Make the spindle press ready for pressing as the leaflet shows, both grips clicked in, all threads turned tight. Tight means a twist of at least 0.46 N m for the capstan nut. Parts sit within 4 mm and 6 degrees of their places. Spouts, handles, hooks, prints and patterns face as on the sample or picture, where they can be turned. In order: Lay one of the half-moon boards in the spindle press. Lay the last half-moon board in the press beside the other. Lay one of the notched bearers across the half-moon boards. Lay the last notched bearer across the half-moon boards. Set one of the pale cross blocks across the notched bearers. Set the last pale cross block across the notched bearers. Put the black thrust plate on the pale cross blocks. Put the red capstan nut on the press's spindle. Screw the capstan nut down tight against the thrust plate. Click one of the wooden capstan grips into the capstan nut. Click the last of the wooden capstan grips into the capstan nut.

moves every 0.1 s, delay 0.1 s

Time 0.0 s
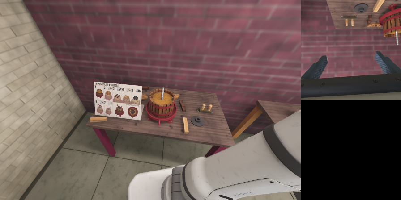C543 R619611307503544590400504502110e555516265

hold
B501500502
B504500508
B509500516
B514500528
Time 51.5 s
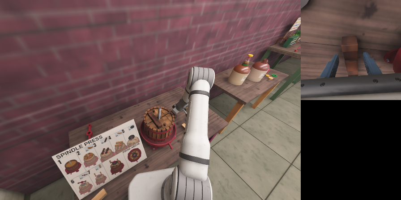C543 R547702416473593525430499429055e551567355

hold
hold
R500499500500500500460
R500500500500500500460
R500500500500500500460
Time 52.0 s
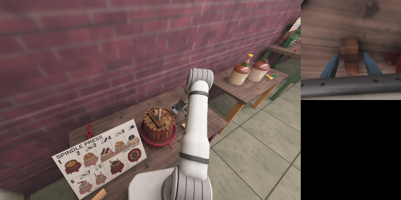C543 R547703416473593525430499429054e551568356

R500500500500500500460
R500499500500500500460
R500499500500500500467
hold
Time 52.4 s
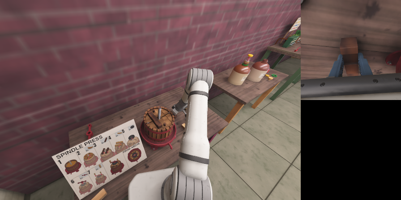C543 R547703416473593525430499429030e551568355

hold
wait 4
R501499499
hold
hold
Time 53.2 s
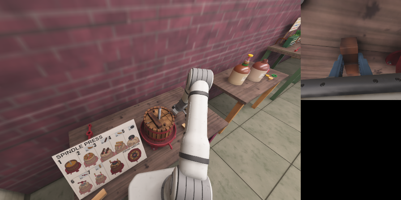C543 R547703416473593525430499429030e551568355

hold
R500493499
R500485499
R499473498500501500500
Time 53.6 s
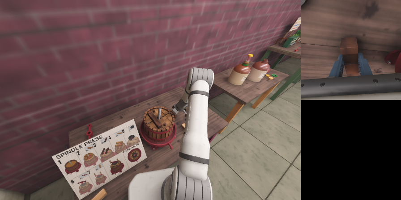C543 R547700416473593525430499429030e551565354

R497463495
R495453491500502500500
R494449487500504500500
R493448485500505500500
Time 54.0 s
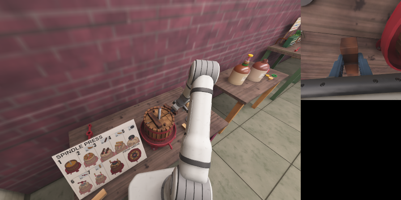C543 R545679412475593526427499432030e548551345

R492449485500504500500
R492449485500504500500
R492449485500504501500
R491449484500504501500
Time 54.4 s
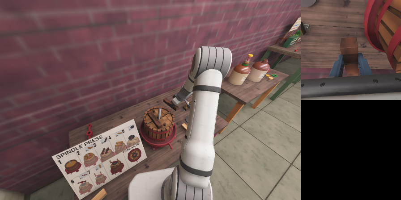C543 R542660406476593528423499436030e543535330

R489453480500505501500
R484466470500505501500
R479480460500505500500
R477491454499504499500
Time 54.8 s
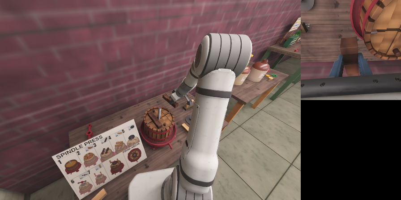C543 R534645392479593530418500443030e538523312

R476497453499504500500
R478501456499504500500
R480502462500504500500
R487506476
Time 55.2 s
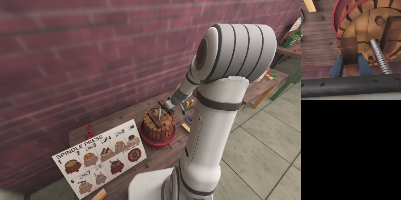C543 R526645376481593531415500447030e533518299

R494509489
R499508497
hold
hold
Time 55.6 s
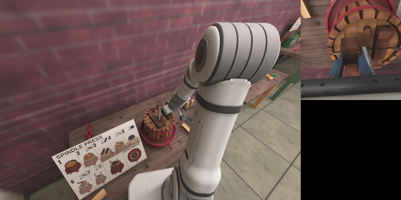C543 R525648372481593531415499448030e533518299

hold
hold
hold
R499504500
R499510499
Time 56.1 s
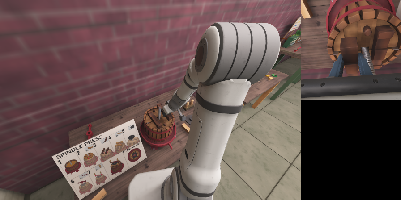C543 R525648373481593531415499448030e532518300

R498513499
R498512499499501500500
R499510499
R500508500500500500500
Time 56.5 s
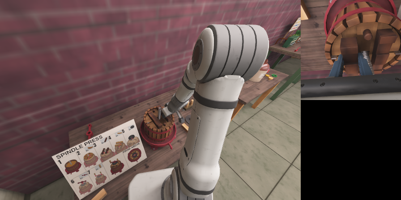C543 R524653372481593530414499448030e532520304

R501507500
R500505500
R500505500
R500505499
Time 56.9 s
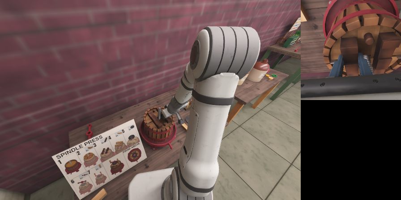C543 R524656372481593530415499448030e533521307

hold
hold
hold
hold
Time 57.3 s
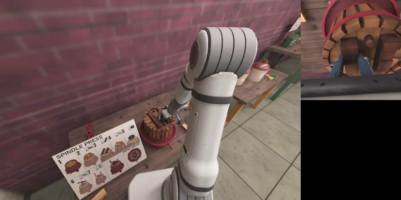C543 R524657372480593530415499448030e533521308

hold
R500501500500500500510
R500501500500500500508
hold
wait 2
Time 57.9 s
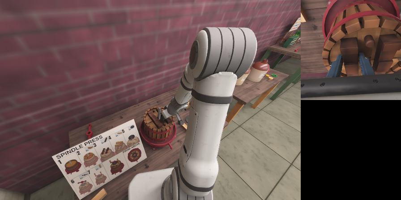C543 R524657372480593530415499448038e533521308

hold
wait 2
R499495499
R499488499499499501500
R500477499500499500500
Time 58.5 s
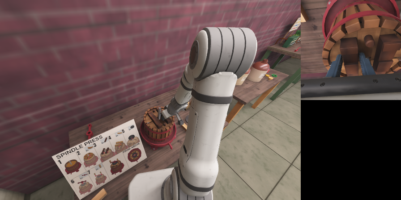C543 R524656372480593530415499448038e533520306

R501468501501499499500
R503464500505496497500
R506465499509492495500
R508467498512489494500
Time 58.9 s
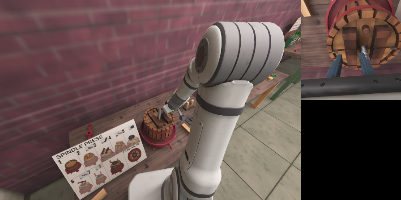C543 R525641372482592535418506443038e532516291

R506468497512488493500
R496470495511487493500
R483473493510486494517
R466480491507486497500
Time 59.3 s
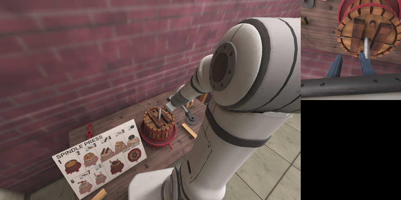C543 R523628370482586547432524431039e531513275

R453486488504486499500
R447492485501486501500
R445496483499487502500
R446499480497489503500
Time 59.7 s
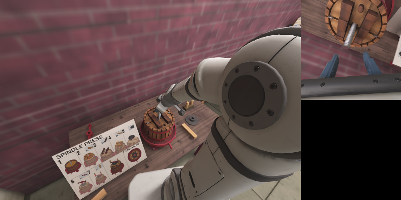C543 R506624365474585546445527421055e531513268

R446501477496490503500
R448502473495490503500
R450502470495490503500
R452502467495490503500
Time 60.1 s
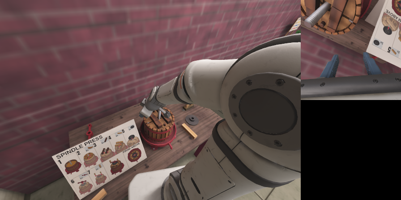C543 R484624355466586537457521412055e531513268

R453502464494490502500
R456503461494491502500
R458503459494491501500
R461502456495490501500
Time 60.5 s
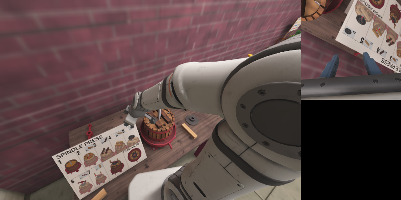C543 R463626337459588524471513405055e531513268

R464502454495490501500
R468502452495490500500
R471502450494491499500
R474502448494491499500
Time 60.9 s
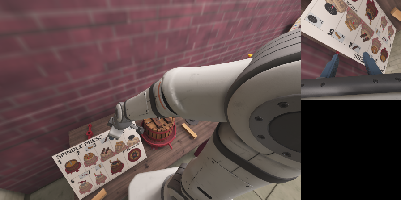C543 R451626320457589514483508402055e531513268

R477503447495490499500
R480503445495490499500
R483504444496490498500
R485505444496490497500
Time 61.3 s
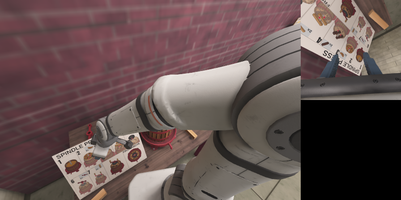C543 R442628297458591503497502400055e531513268

R487507444496489496500
R488510445498488495500
R489514446499487493500
R487521452501486492500
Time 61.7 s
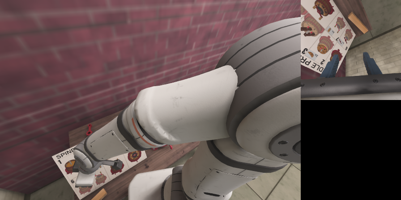C543 R436631275464593494514499401055e524513269

R484528460503485491500
R481536474504485490500
R479542487505486489500
R479547496506486489500
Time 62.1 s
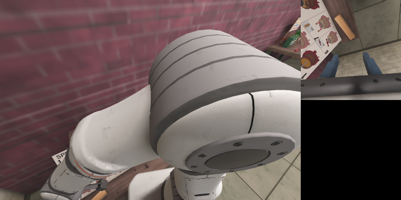C543 R430644261479598493535501406055e500518267

R480550500507486489500
R483552501507487490500
R486553501506487490500
R490553502505487491500
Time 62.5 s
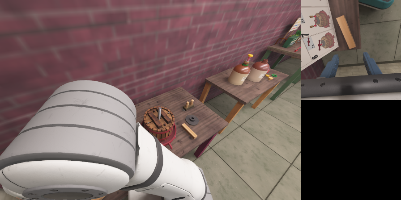C543 R421668260498600502555502417055e473531263

R493553502505488492500
R496548501504489492500
R498540501503491493500
R499527502502494496500
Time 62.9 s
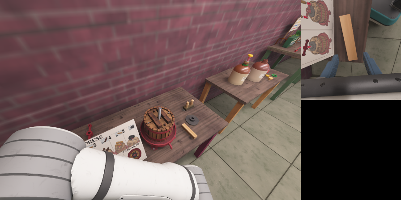C543 R419689261510599508568499427055e456547260

R500516501502496498500
R500507500
hold
hold
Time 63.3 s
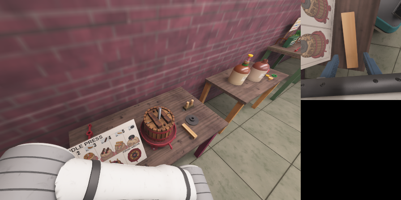C543 R419693261511599510571499430055e453551259

hold
hold
R501505501
R502510501
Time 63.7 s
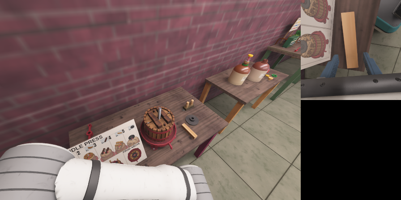C543 R419694261511599510571499429055e452551259

R503516501
R502520501
R502519501
R501513501
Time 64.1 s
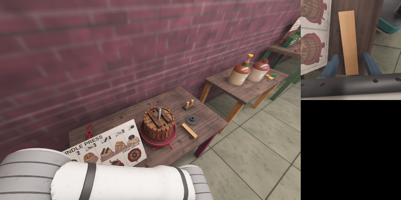C543 R420701262511599510571499429055e449557259

R501506501500499500500
hold
hold
R500500500500500500460
R500500500500500500460
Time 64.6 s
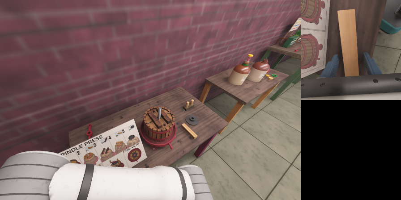C543 R420703262511599510571499430055e448558259

R500500500500500500460
R500500500500500500460
R500499500500500500462
hold
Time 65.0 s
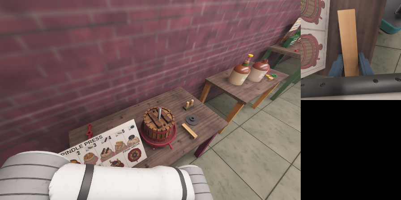C543 R420703262511599510571499430030e448558259

hold
R500500500
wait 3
R500493500
R501485501
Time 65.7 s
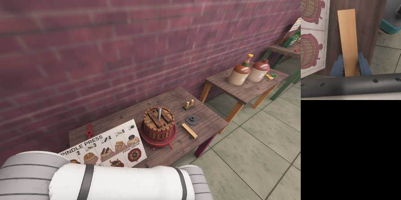C543 R420703262511599510571499430029e448557259

R504472504500501500500
R509463509
R516458517500502500500
R522457523500502499500
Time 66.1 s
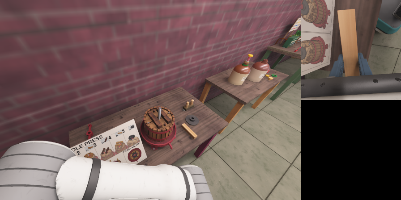C543 R423690265511599510571499429029e457545263

R525457526500502499500
R525457526500502500500
R525457526500503500500
R525457526500503499500
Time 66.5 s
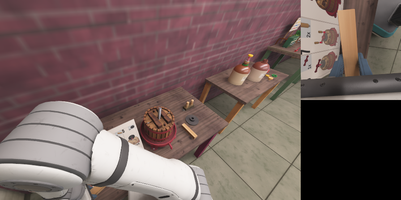C543 R433672275511599509568499427029e474530270

R525458527500503499500
R526459527501502499500
R528461529501502500500
R530465531501503500500
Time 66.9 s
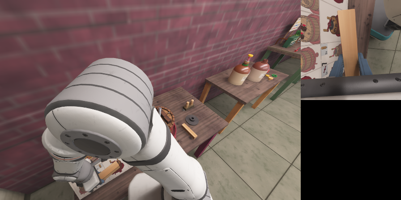C543 R444654287512599509565499424029e495520274

R532471535500503499500
R534477537500503499500
R536484539501503499500
R538489540
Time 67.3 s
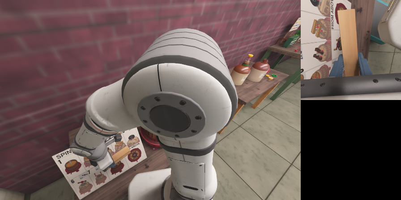C543 R460642303512599507561498421029e511515276

R538495541501502500500
R538498541500503500500
R538500541501503499500
R538500541501502499500
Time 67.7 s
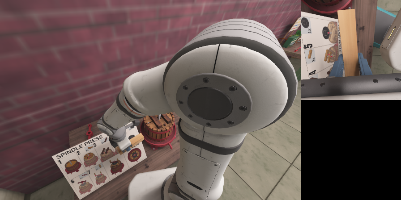C543 R476641320512599507559498419029e519514277

R538500541501502499500
R538500542501503500500
R538500542
R538500542501502499500
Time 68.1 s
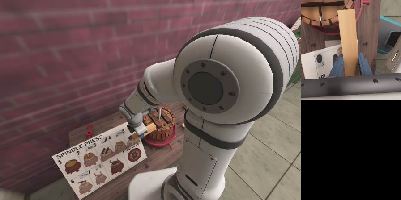C543 R490641335512599506556499417029e522514281

R539500542500503499500
R538500542500503499500
R536500539501502499500
R532502535501502499500
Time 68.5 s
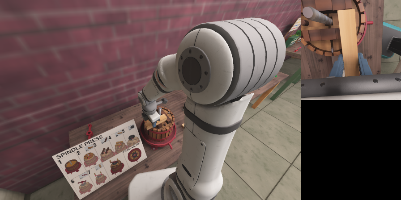C543 R508641354512599505553498415029e523516289

R521506524
R510510512
R503507504
R500503501
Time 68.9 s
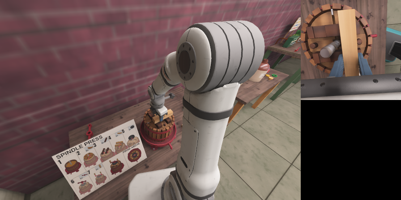C543 R514644360513599505551498414029e523517296

hold
hold
R500499500
hold
